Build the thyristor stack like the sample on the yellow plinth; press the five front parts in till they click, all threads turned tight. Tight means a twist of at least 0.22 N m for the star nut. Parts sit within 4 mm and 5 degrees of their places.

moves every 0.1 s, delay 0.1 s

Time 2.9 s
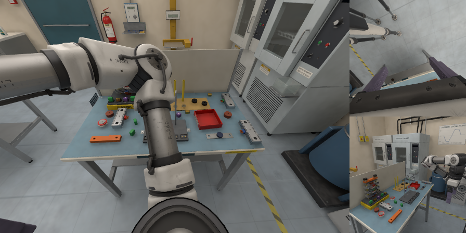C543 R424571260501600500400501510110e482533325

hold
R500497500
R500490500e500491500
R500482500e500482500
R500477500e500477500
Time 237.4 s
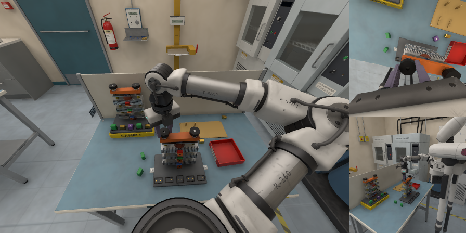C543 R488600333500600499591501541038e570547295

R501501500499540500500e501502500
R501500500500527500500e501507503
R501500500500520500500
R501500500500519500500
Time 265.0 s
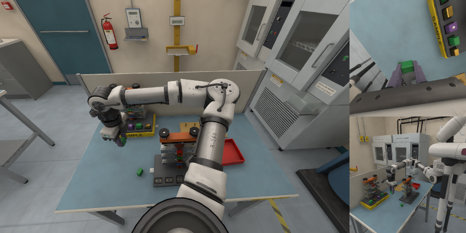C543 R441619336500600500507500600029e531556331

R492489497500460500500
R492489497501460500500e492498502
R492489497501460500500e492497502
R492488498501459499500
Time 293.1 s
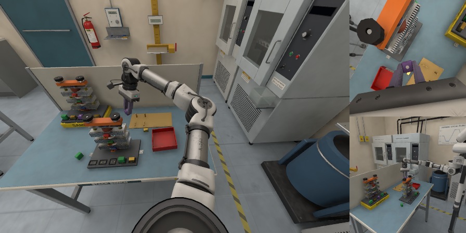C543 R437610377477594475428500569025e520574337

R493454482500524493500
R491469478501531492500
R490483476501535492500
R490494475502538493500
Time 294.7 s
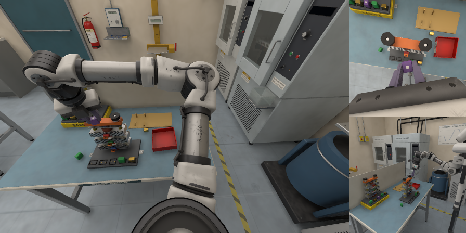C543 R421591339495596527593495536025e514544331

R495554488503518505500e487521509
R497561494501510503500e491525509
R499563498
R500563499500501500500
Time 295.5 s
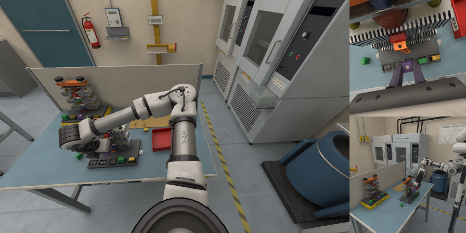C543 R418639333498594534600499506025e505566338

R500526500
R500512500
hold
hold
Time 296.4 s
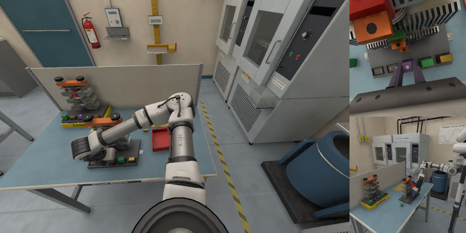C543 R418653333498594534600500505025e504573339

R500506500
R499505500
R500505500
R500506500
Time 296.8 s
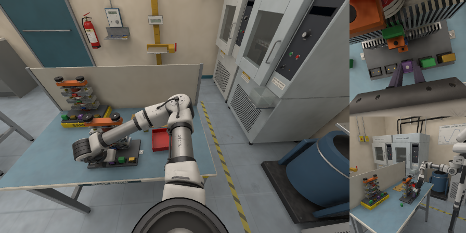C543 R418655333499594533600499505025e503575339

R500508500
R500511500
R500514500
R501516500
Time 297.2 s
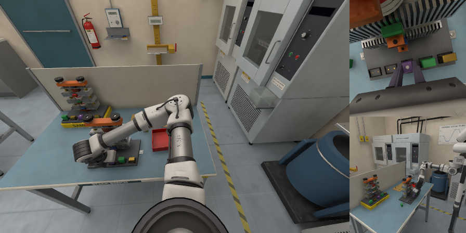C543 R418656334499594534600499505025e502576340

R501516501499500501500
hold
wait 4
R501511501
R501505500
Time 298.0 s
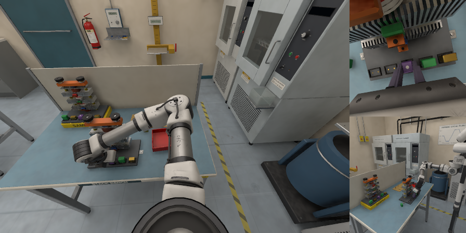C543 R418656334499594534600499505025e502576340

R501502500
R501499500
hold
hold
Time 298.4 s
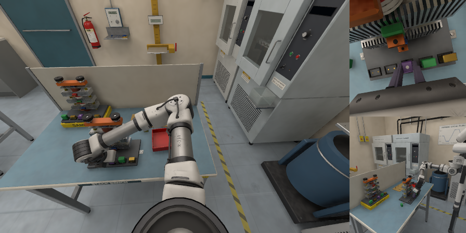C543 R418656333499594534600499505025e503575339

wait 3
R501499500499500500510
hold
hold
R500500500
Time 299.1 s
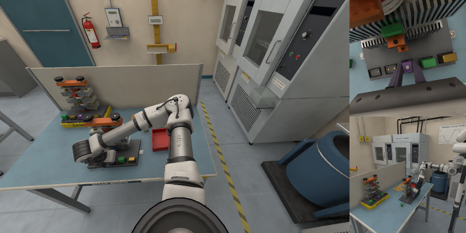C543 R419656333499594534600499505033e503575339

hold
hold
hold
hold
R500489500500500500508
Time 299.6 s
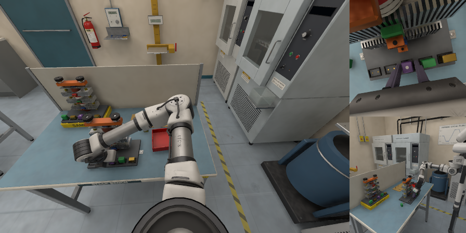C543 R419656333499594533600499505035e503575339

R500475500
R501459500
R501448499
R500440500
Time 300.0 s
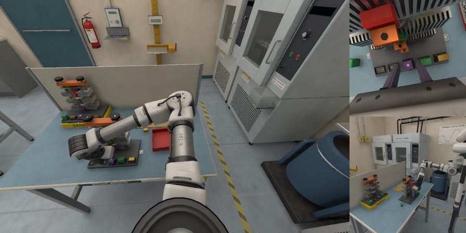C543 R419646333499594533600500505043e504570339

R500437500
R501437501
R502437504
R507440511499500500500
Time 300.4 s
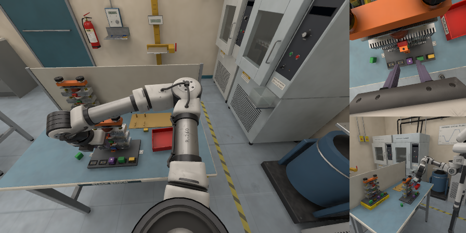C543 R419619333498594533600500505043e507557336

R512444520497499499500
R520455533494499499500
R526467543492499499500
R531480549492499499500e525509498
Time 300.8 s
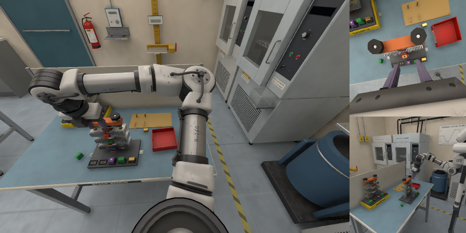C543 R424595342499596528600500506043e515548333

R532490552492499499500
R533497553491499499500
R533502553491499499500
R532512551492499500500
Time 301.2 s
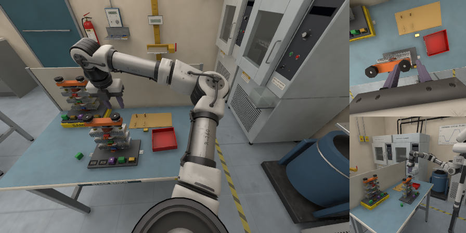C543 R438590363499599514600499508043e523552332

R529524547492499500500
R524540538494499499500
R517552528496499499500
R509560516
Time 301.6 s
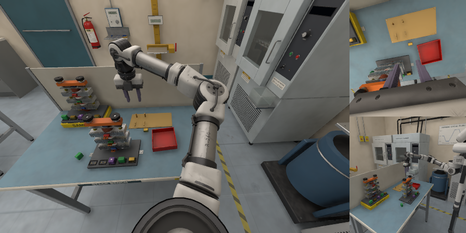C543 R450600382499600502600500509043e525560333

R504563507e506534503
R501564502500500500500e505536502
R500563501
R499560500
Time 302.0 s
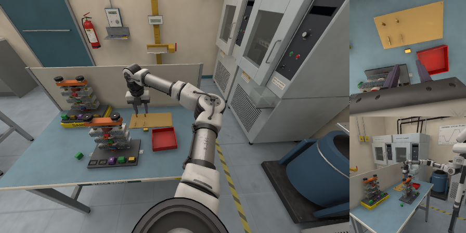C543 R453626386500600499600500510043e527573335

R499555500
R500542500
R500527500
R500512500
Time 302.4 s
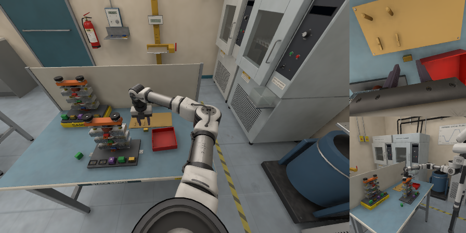C543 R453649386500600499599500510043e527584335

hold
hold
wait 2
R500500500500500500507
hold
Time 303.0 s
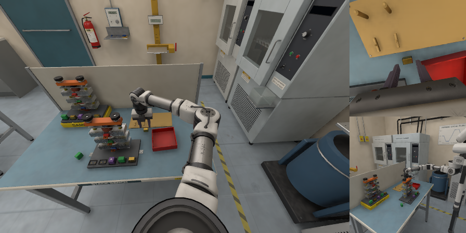C543 R453652386500600500599500510043e527586335

hold
hold
R500504500
R499510500500501500500
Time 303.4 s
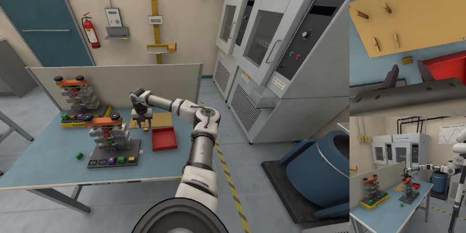C543 R453652386500600500599500510050e527586335

R499514501
R500515501501501501500
R500514500
R500513500500500500500
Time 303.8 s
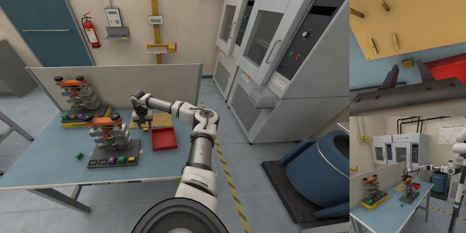C543 R452657386500600500600500509050e527588335

R500509500
R500504500
R500501500
hold
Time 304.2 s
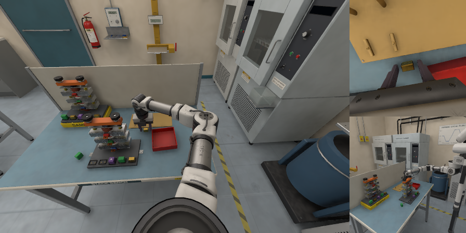C543 R452661386500600500600500509050e527590335

hold
R500500500500500500467
hold
hold
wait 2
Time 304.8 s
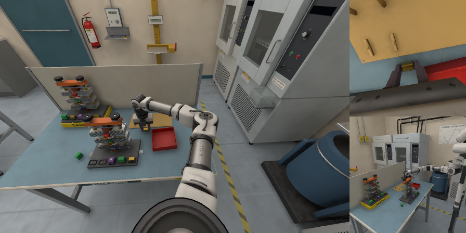C543 R452661386500600500600500509030e527590335

hold
R500494500
R500483500
R501467500
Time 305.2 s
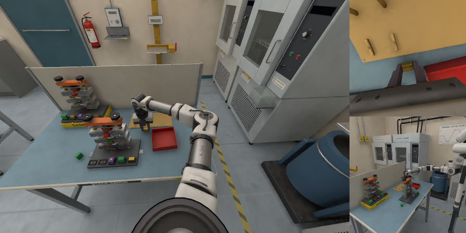C544 R452659386500600500600500509029e527590335

R500451500
R500441499
R500437498
R500436498500499500500e498470500
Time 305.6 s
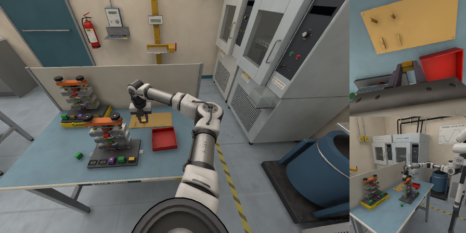C543 R453638386499600500600500509029e528580335

R499435498500498500500e495471500
R496436495500493499500
R491438490500485499500
R487447485500476499500
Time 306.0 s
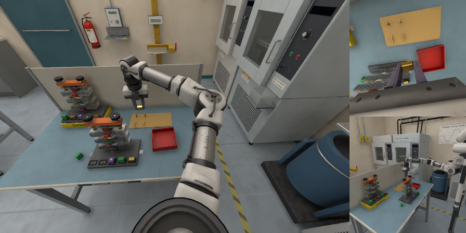C543 R451611385500600501599500516029e527567335

R483460480500468499500e490470496
R481473477500463499500e491477497
R480484476500461499500e490489500
R479491476500460500500
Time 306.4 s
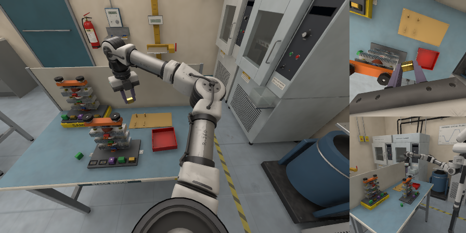C543 R444595376500600501580500560029e522556334

R479494476500460500500
R480494475500460499500
R480493475500461499500e489488499
R479493475500461499500e489487498
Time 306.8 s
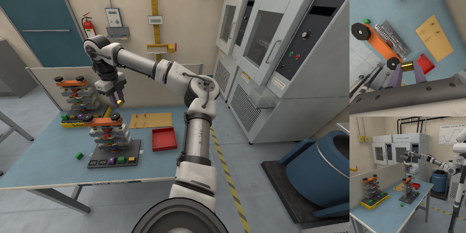C543 R435592366500600500532500595029e518555334

R480493476500460500500
R479494476500460500500
R479493476500461500500
R479493475500460499500
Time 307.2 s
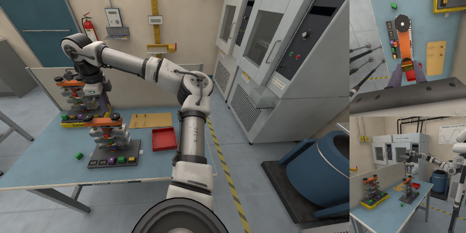C544 R426589356500600500474500597029e513552334

R480493476500460500500
R480493476500460500500e485490498
R480493476501461500500e484487497
R480495475501461500500
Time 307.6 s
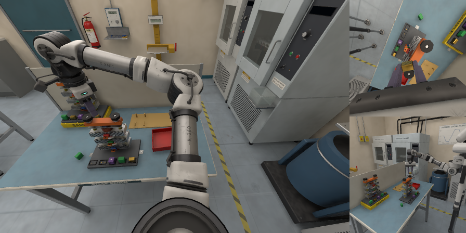C544 R418586345500600500425500566029e505551335

R479501476500460500500
R481514478500463499500
R483529481501467499500
R487544485500475500500e495512503
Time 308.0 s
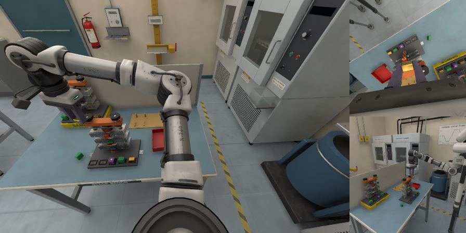C543 R409589336500600500401500516029e497552335

R492556491500485500500e501515504
R497562497500493501500e505524506
R499565499499497501500
R500565500500499500500
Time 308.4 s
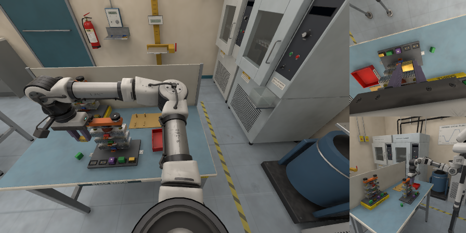C543 R406613332500600500400500495029e496560337

R500564501
R500562501
R500559501
R500549500
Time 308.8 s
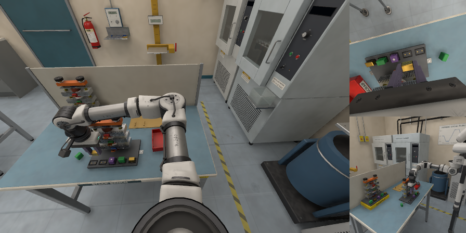C543 R406640332500600500400500494029e496573339

R500535500
R500519500
R500507501
hold
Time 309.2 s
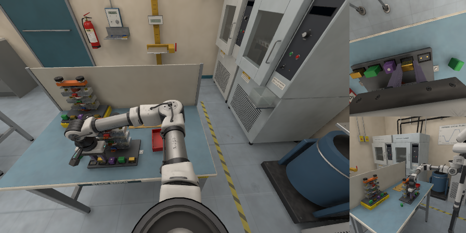C543 R406654332500600500400500494029e496581339

hold
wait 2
R500501498499500500500
R501502497499499500500
R501504498499499500500
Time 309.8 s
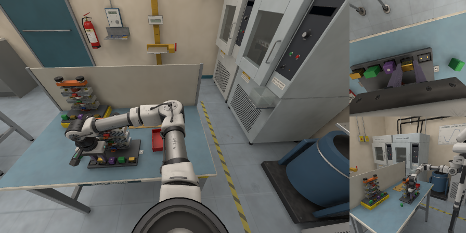C543 R406654332500600500400500494029e496582339

R500505500
R500505500
R500505500
R500507500
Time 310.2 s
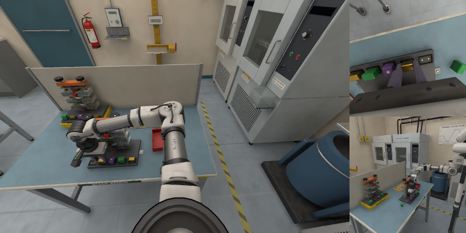C543 R406656331500600499400500493029e496583339

R500508500
R500509499
R500512499
R500513500
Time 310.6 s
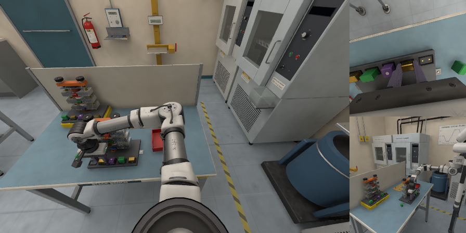C543 R406657332500600500400500493029e495584340

R500514500
hold
hold
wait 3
R500509499
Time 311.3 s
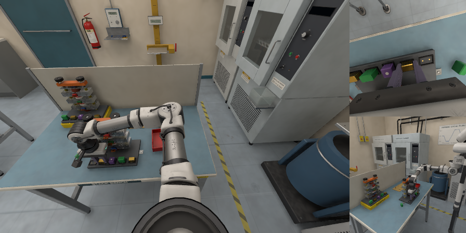C543 R406657332500600499400500494029e495584340

R500505499
R500502499
R500499499
hold
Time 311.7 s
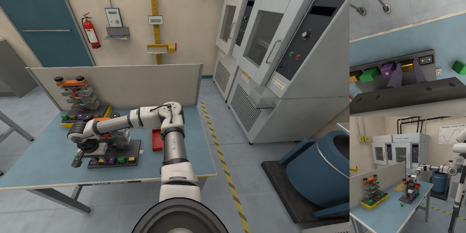C543 R406657331501600499400500494029e495583339

R500498499
hold
hold
hold
R500499499500500500510
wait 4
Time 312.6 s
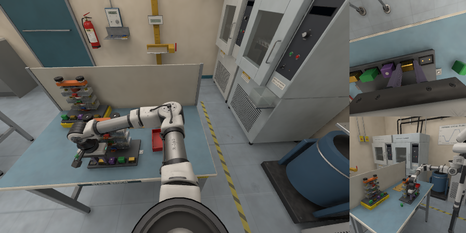C544 R406657331501600499400500494037e495583339

hold
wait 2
R500489500
R498476500500501500500
R490461502502504500500
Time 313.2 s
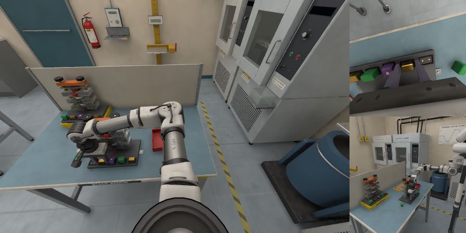C543 R406655331501600499400501494039e495582339

R478453504503507499500
R461457508505512499500
R448469512507517499500
R441486513508520499500
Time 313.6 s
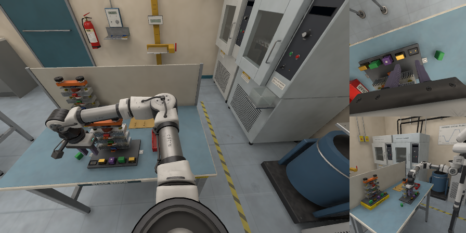C543 R397638333502600503400501504039e486572338

R442501513509520500500
R455521510507515500500
R471535508505510501500
R486536505503505501500
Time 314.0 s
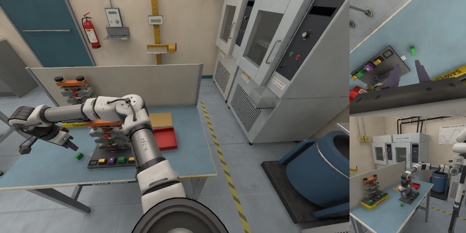C543 R375638338506599514405501531039e462571331

R495528502
R499515501
hold
hold
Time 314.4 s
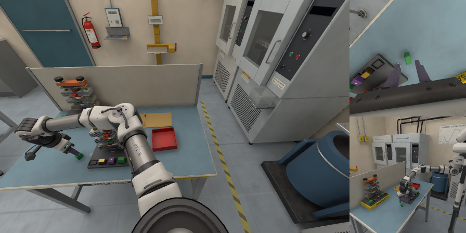C543 R371649339506599516406500535039e457577329

R501501500
hold
hold
hold
R501506503500501500500
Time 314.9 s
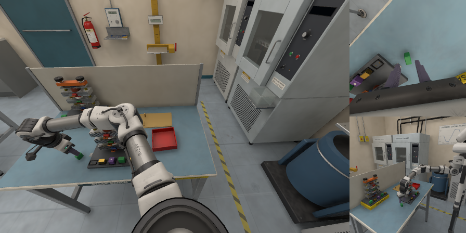C543 R371649339506599516406500535039e457577329

R501512505
R501519504
R500522501e497515499
R500520500e497514499
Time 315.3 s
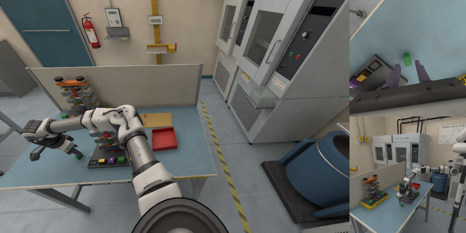C543 R371654341506599516407500536039e457580329

R500514500
R500507500
hold
hold
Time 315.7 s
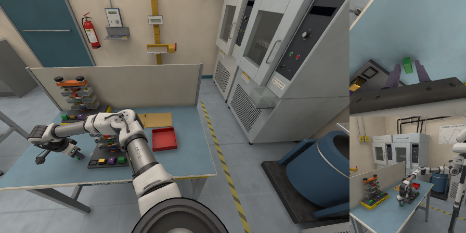C543 R371660341506599516407500536039e457584329

hold
R500500500500500500469
hold
hold
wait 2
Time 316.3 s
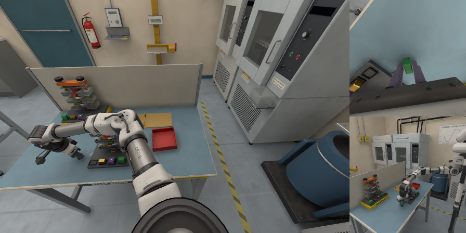C543 R371660341506598516407500536019e457584329

hold
R500494500
R500482500500501500500
R503470498500504500500
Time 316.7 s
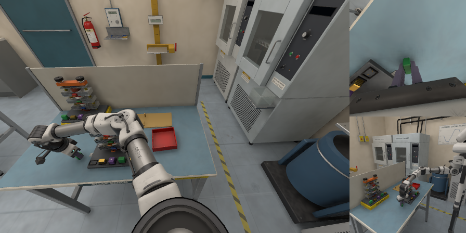C543 R371660341506599516407500536017e457583329

R508462496499510500500
R514466494498519501500
R520479492498528501500
R525494490498535500500
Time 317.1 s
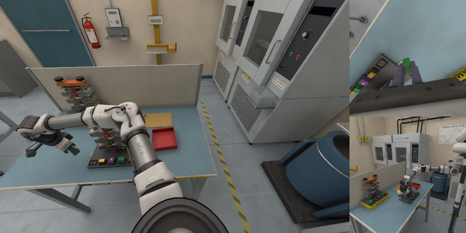C543 R374646339507599514413499550017e460576331

R527503489498538500500
R527507488498539500500
R528508488499539499500
R525508489499535498500
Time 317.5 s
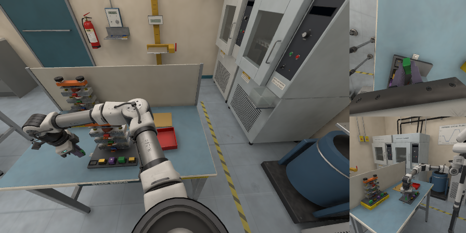C543 R385645335513599507451500587017e468576334

R519508492500528498500
R512511495500519499500
R506515497500510499500e503511502
R502514499
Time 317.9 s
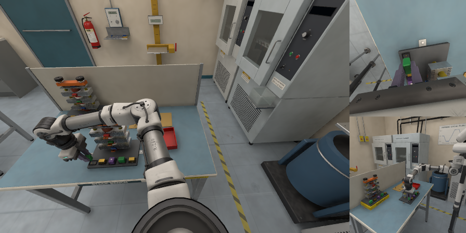C543 R393649331517599502491500600017e473577336

R500508500
hold
hold
hold
